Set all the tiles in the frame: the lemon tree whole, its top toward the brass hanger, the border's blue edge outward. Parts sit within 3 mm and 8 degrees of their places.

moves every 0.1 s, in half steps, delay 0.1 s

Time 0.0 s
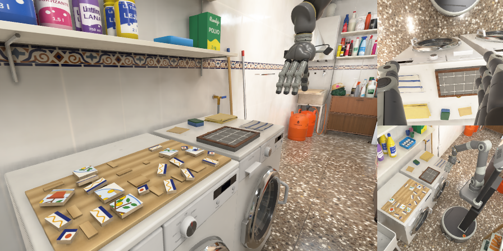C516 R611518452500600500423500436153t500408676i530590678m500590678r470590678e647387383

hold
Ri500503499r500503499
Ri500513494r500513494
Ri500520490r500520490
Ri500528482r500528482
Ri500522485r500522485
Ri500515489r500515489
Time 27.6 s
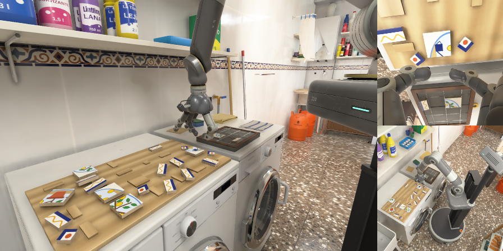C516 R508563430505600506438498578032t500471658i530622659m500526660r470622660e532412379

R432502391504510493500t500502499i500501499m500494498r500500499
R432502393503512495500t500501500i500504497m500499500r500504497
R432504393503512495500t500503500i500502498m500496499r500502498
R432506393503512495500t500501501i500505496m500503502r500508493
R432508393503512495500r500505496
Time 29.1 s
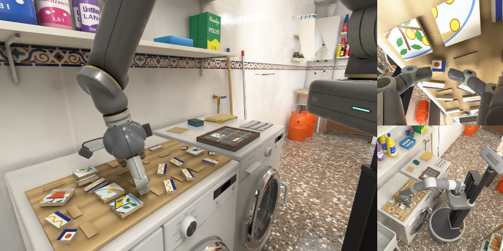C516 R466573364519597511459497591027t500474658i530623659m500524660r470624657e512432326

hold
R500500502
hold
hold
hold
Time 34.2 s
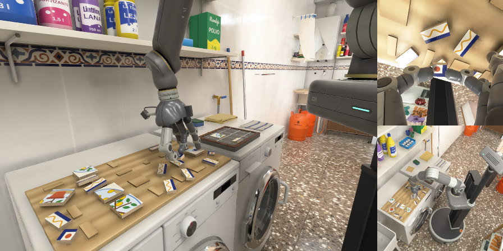C516 R492563390513599496544498590019t500477658i530595677m500519660r470595677e519419341

R566498568503562503500
R566498566503562503500
R566498566505564503500
R566500568506564501500
R566504566506562501500
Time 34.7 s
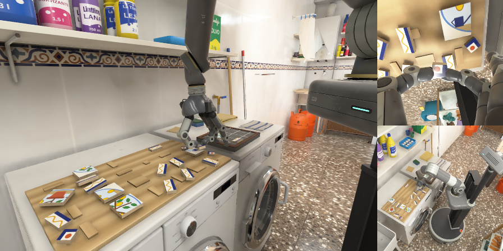C516 R510563409506600493588498548019t500477658i530595677m500519660r470595677e520417352

R566506566506562501500
R566504568506562501500
R566504566506564499500
R567508564506564499500
R564510565506562499500
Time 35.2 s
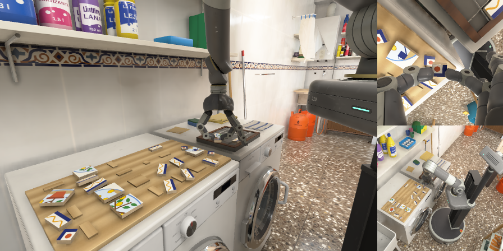C516 R528564427501600496599498488019t500477658i530595677m500519660r470595677e519421365

R561510562504558499500
R551508554504550499500
R539508541504540499500
R528508528502528499500
R518512519502516499500
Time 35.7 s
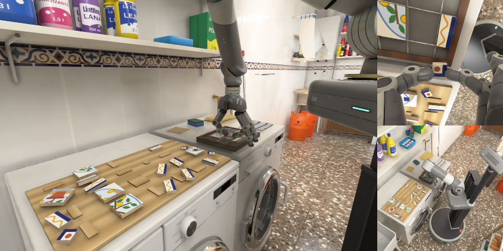C516 R543566442500600499581499441019t500477658i530595677m500519660r470595677e517429376

R510518511502508499500
R505520503500504498500
R502516500
R500510500
hold
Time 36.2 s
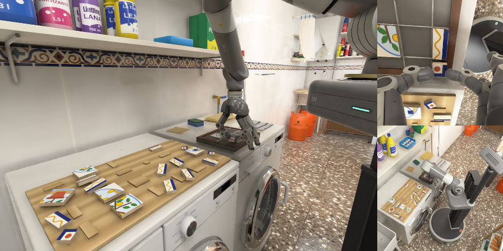C516 R546571445501600500575499434019t500477658i530595677m500519660r470595677e515434380

hold
hold
R498504500500502502500
R498508500
R500512500
R500512500
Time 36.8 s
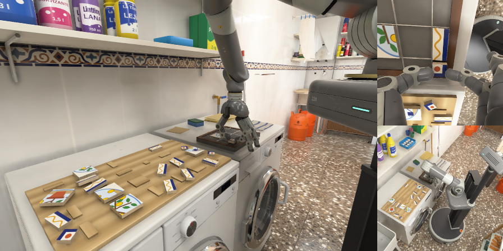C516 R546573445501600500575499433019t500477658i530595677m500519660r470595677e515435381

R500510500
R500508500
hold
hold
Rt500508496m500492498
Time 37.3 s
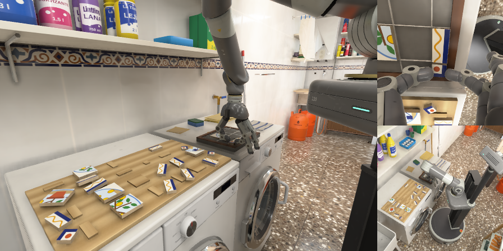C516 R546575445501600500575499433019t500476658i530595677m500519659r470595677e515437382

hold
R500502500502500500500
R500500500505498503500
R502496499507498506500
R502494499505500505500m500490495
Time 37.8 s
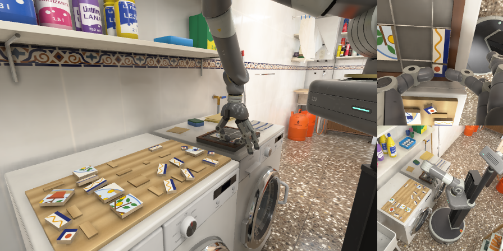C516 R546575445500600501575501434019t500477658i530595677m500519661r470595677e515436382

R500496498503500503500
R500502500
R500506500
R500506500
hold
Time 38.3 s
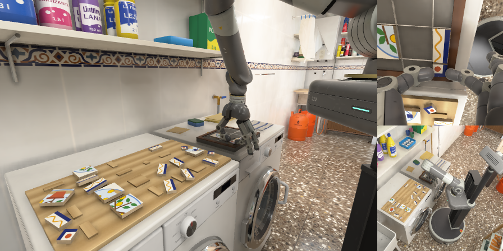C516 R546575445497600504575505434019t500477658i530595677m500519661r470595677e516434382

hold
Rt500505498m500492497
Rt500502499m500497499
Rt500499500m500501500
Rt500498500m500503500
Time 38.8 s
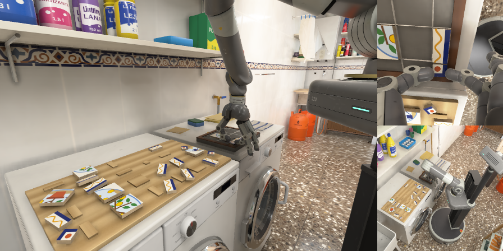C516 R546575445497600504575505434019t500477658i530595677m500519661r470595677e516434382

Rt500497500
hold
Rt500499500i500515492m500502500r500515492
Ri500520488m500501500r500519490
R500498500i500521487r500518489
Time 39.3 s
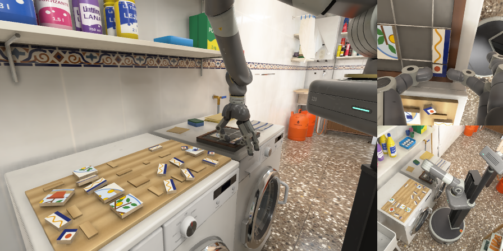C516 R546575445497600504575505434025t500475658i530597675m500522661r470597676e516435382

R500492500i500516489r500514490
R500484500i500511491m500500499r500510492
R502474500500494500500i500507494r500510492
R501468502500488500500
R503470505499476498500i500505496
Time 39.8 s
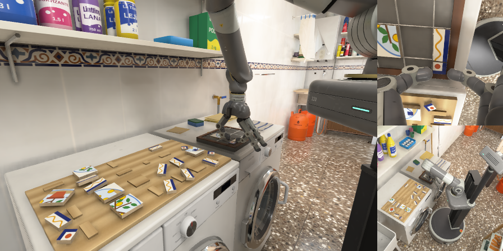C516 R546572445497600504576505435025t500475658i530620661m500523660r470621660e517432381

R505474505499464498500r500501499
R506482508497450497500
R508488510497442495500i500501499
R508490510497438495500r500502498
R506492508499438496500r500502498
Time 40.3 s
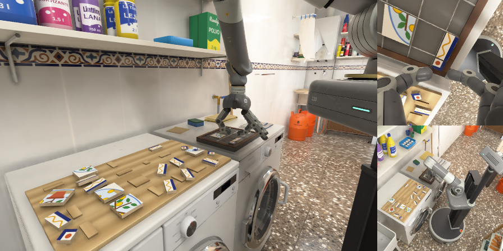C516 R548565447499600502595502469025t500475658i530625657m500523660r470623659e522425382

R508494510499438496500
R508496510499438496500
R508500510501438494500r500503497
R508502508501440494500
R508502508501440496500
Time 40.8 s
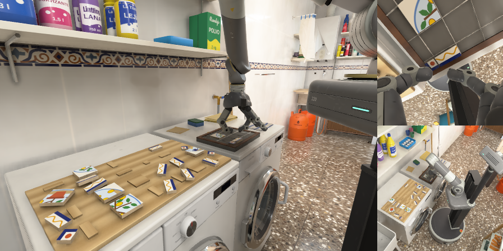C516 R550564450503600502596497529025t500475658i530625657m500523660r470622659e528421386

R508504508501438496500
R508508508503438497500
R506508508503440497500
R507510506503448497500
R507510506503456497500
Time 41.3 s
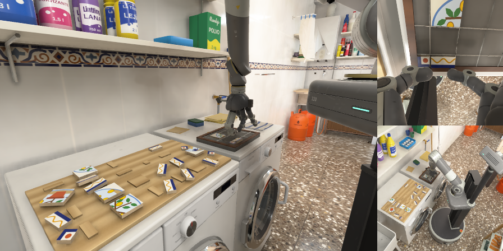C516 R552566452504600506562493578025t500475658i530625657m500523660r470622659e535417392

R505514505502464499500
R503516503502474500500
R503514503502486500500
R502510500502494500500
R500506500500498500500
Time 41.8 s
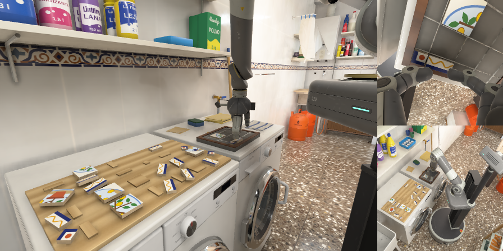C516 R553570454504600509536490593025t500475658i530625657m500523660r470622659e541416397

hold
R500500500500500500500
hold
R504500501
R527504507
